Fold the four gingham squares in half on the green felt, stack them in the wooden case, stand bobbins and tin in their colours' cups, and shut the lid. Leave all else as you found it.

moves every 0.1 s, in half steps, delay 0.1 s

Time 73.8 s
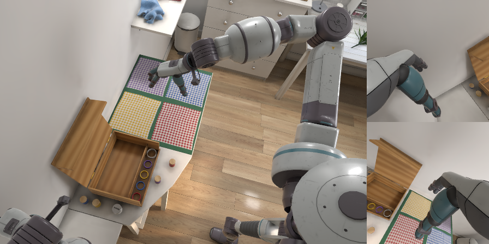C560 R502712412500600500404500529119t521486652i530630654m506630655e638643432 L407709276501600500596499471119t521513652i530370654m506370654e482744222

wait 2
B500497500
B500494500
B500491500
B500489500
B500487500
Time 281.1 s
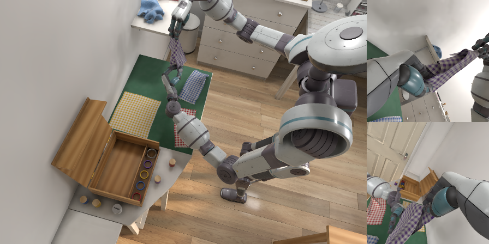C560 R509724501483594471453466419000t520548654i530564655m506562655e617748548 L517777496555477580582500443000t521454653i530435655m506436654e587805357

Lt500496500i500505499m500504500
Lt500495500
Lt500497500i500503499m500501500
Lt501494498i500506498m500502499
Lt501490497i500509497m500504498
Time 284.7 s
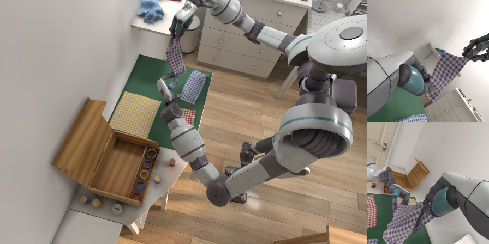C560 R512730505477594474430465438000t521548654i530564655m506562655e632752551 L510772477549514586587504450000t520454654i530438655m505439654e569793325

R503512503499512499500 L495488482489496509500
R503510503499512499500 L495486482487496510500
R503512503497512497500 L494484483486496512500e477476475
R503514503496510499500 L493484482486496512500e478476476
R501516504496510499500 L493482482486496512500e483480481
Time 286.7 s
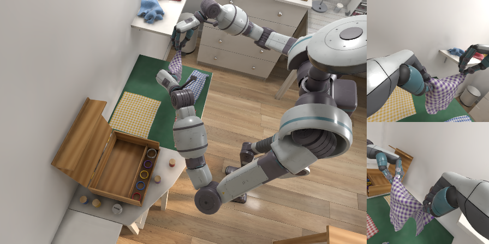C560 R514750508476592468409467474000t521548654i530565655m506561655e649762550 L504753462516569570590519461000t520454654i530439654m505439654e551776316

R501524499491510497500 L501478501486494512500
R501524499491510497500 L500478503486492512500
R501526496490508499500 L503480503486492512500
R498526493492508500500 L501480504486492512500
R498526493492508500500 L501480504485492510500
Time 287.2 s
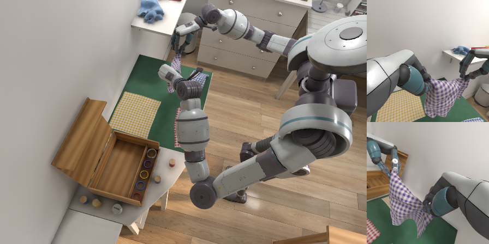C560 R514757507475590463407467484000t521548654i530565655m506561655e653766547 L503748462504578562590524464000t520454654i530439654m505439654e546772321

R497524489490508499500 L501478504485492513500
R498524487490510499500 L501480504485492513500
R498528484490510499500 L503482506486492512500
R497526483490508499500 L503480506485492510500
R495528482490508499500 L504480507486492512500
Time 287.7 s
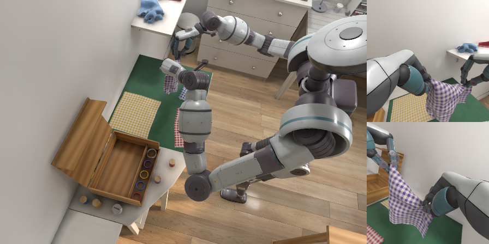C560 R514763503473586458406467494000t521548654i530565655m506561655e656772543 L503743462492585551590528467000t520454654i530439654m505439654e540767328

R494528480490510499500 L503480508485492513500
R494528480490510499500 L503482508485490513500e474472533
R494528477490508499500 L504480510485490513500
R494528477490508499500 L506482511486492512500
R495530476490508499500 L504482513485492510500
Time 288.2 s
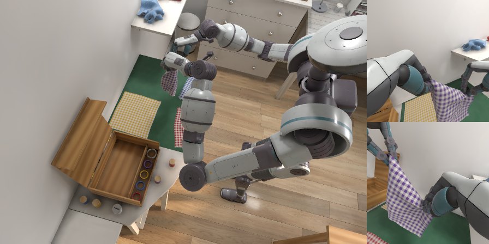C560 R512770497471583452405469504000t521548654i530565655m506561655e657778537 L504739464479589539589534470000t520454654i530439654m505439654e534761337

R495528476490508499500 L503482511485492510500
R495524476492508500500 L504482513487492510500
R495522479492508500500 L504486513489494509500
R495518485494506500500 L504488510490494507500
R497512489496504499500 L502490507493496507500
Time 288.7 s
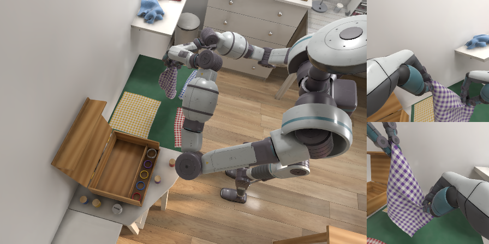C560 R511776492468579448405470513000t521548654i530565655m506561655e658784531 L504735467469591528588538472000t520454654i530439654m505439654e529755346

R497510492 L501496504496498504500
L500498503
hold
hold
hold
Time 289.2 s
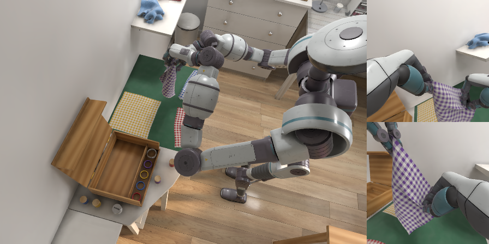C560 R510777490468579448405471514000t521548654i530565655m506561655e658785530 L504734467467591526588539472000t520454654i530439654m505439654e529754347

hold
hold
hold
hold
hold
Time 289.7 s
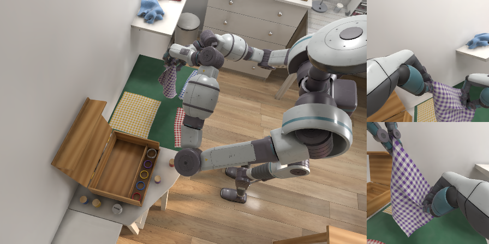C560 R510777490468579448405471514000t521548654i530565655m506561655e658785530 L504734467467591526588539472000t520454654i530439654m505439654e529754347

hold
hold
hold
hold
hold
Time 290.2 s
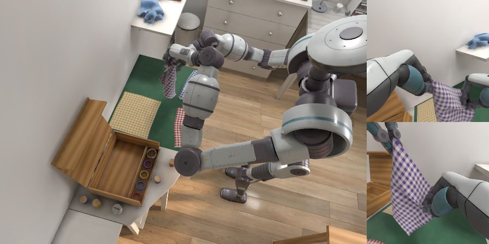C560 R510777490468579448405471514000t521548654i530565655m506561655e658785530 L504734467467591526588539472000t520454654i530439654m505439654e529754347

hold
hold
hold
hold
hold
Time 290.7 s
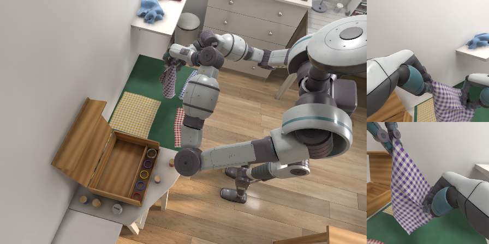C560 R510777490468579448405471514000t521548654i530565655m506561655e658785530 L504734467467591526588539472000t520454654i530439654m505439654e529754347

hold
hold
hold
hold
hold
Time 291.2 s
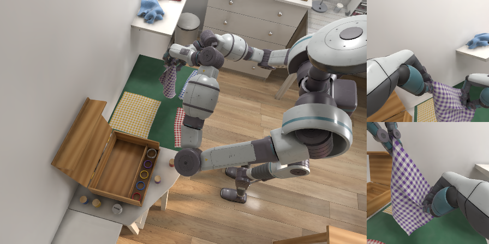C560 R510777490468579448405471514000t521548654i530565655m506561655e658785530 L504734467467591526588539472000t520454654i530439654m505439654e529754347

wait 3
Rt501507498i500498499m500500499
Rt500497499i500507500m500510500
Rt500489500i500513500m500520502
Rt500486500i500514500m500516500
Rt500489500i500511500m500511499
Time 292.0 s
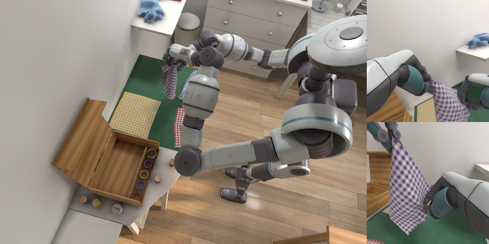C560 R510777490468579448405471514016t521540653i530576655m506577656e658785530 L504734467467591526588539472000t520454654i530439654m505439654e529754347

Ri500505500
hold
hold
hold
R500502497
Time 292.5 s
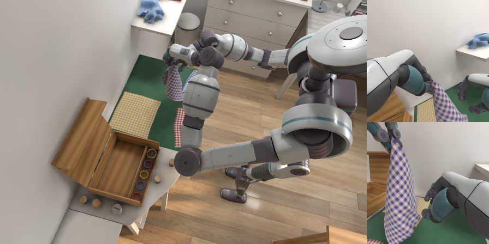C560 R510777490468579448405471514025t522535653i530581655m506581654e658785530 L504734467467591526588539472000t520454654i530439654m505439654e529754347

hold
R500504497
R499502499
R499502499
R499502499
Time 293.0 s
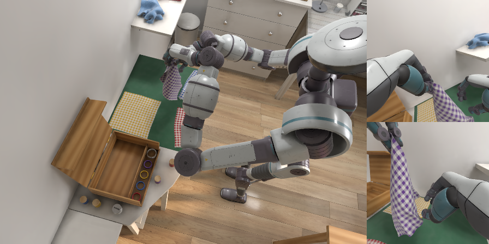C560 R510777490468579448405471514025t522535653i530581655m506581654e658785530 L504734467467591526588539472000t520454654i530439654m505439654e529754347

hold
R500502497
hold
hold
hold
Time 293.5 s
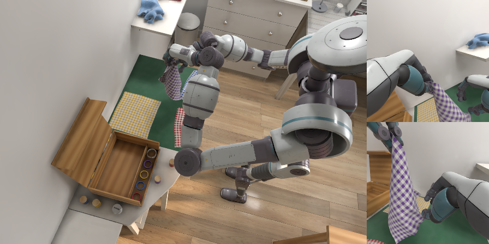C560 R510778489468579448405471514025t522535653i530581655m506581654e658786529 L504734467467591526588539472000t520454654i530439654m505439654e529754347

hold
hold
hold
hold
hold
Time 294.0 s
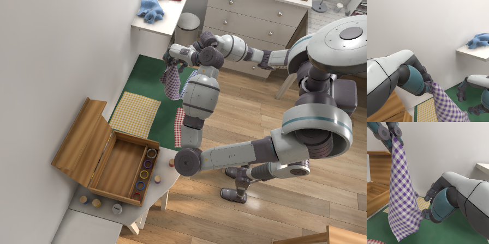C560 R510778489468579448405471514025t522535653i530581655m506581654e658786529 L504734467467591526588539472000t520454654i530439654m505439654e529754347

R501496504t500498500i500502500m500502500
R503490506i500503500
R506480511t500498500
R510474515i500501500
R513466521
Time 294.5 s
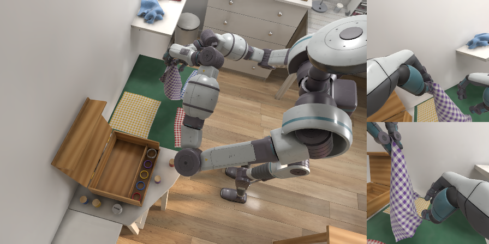C560 R511774492468579448405471514029t521533653i530583655m506583654e658784531 L504734467467591526588539472000t520454654i530439654m505439654e529754347

R513466521497500500500
R512474522494500500500
R510488524492500500500
R508498524487500499500
R506502525483498498500
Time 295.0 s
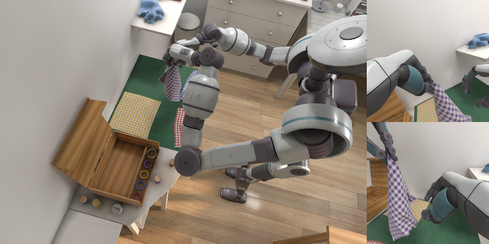C560 R514769497468576443405472516030t521533653i530583655m506583654e661781535 L504734467467591526588539472000t520454654i530439654m505439654e529754347

R506504525482498496500
R505504524482498496500
R505508524480498498500
R506508523482498499500
R505512521482498499500
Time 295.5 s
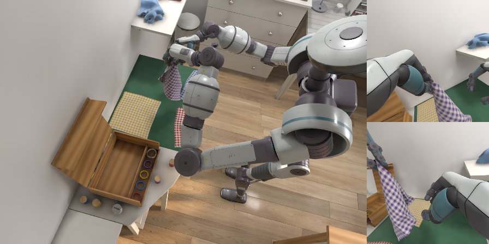C560 R516770503471566431404477518030t521533653i530583655m506583654e663782534 L504734467467591526588539472000t520454654i530439654m505439654e529754347

R505512521482498496500
R503516520482498496500
R503518520480498498500
R502522518482498499500
R502526518482498499500
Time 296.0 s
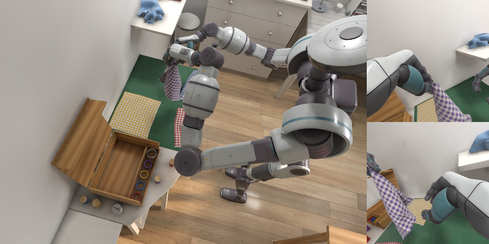C560 R517774507474554420404482520030t521533653i530583655m506583654e664784531 L504734467467591526588539472000t520454654i530439654m505439654e529754347

R502532516482498496500
R500536514482498496500
R500538514483498498500
R499540513483498498500
R499538510486500497500
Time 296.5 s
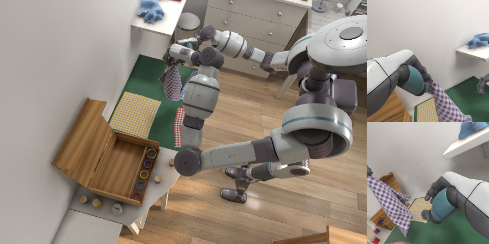C560 R517782510476541412403488520030t521533653i530583655m506583654e663789526 L504734467467591526588539472000t520454654i530439654m505439654e529754347

R497532506487500499500
R500526503
R499518501496500499500
R499508501
hold
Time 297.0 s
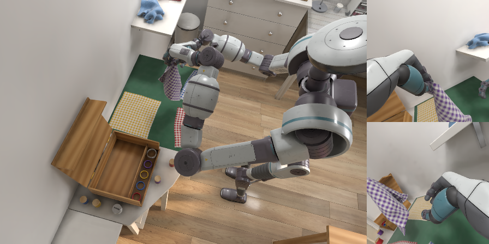C560 R516788511477536409403490521030t521533653i530583655m506583654e662791523 L504734467467591526588539472000t520454654i530439654m505439654e529754347

hold
L500500500500502500500
L499500499500506500500
L500500497500512500500
L499500496500516500500
L499500496500522500500e499494460
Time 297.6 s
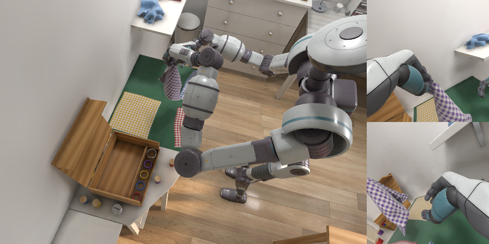C560 R516788511477536410403490521030t521533653i530583655m506583654e662791523 L504734467469591527586539467000t520454654i530439654m505439654e529754344

L497498494501528499500
L497498494501532499500
L497500494500532500500
L497502494500532500500
L497502494501534499500
